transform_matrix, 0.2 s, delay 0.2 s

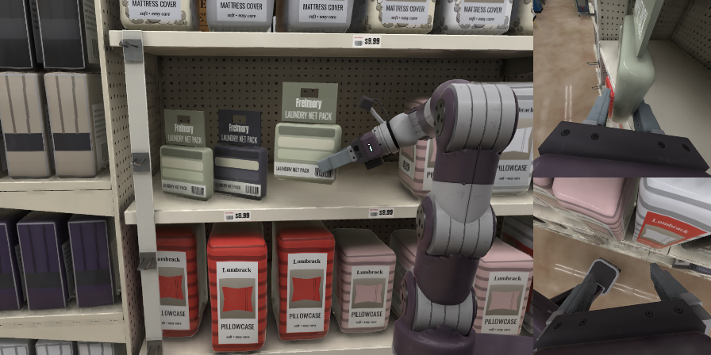R 361 -218 271, 27 24 -93, 66 -75 0, 94. L 292 386 502, 14 88 -45, 99 -16 -2, 41. Camera -589 373 685, 96 16 -24, 17 -99 0
right matrix: 0.701 0.659 0.274 0.361 0.612 -0.753 0.244 -0.218 0.367 -0.004 -0.930 0.271; gripper: 0.094
left matrix: 0.094 0.986 0.136 0.292 0.443 -0.164 0.881 0.386 0.892 -0.023 -0.452 0.502; gripper: 0.041

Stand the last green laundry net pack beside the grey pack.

right matrix: 0.701 0.659 0.273 0.362 0.611 -0.752 0.245 -0.219 0.367 -0.005 -0.930 0.271
left matrix: 0.156 0.956 0.250 0.370 0.432 -0.294 0.853 0.390 0.888 -0.025 -0.458 0.464; gripper: 0.034
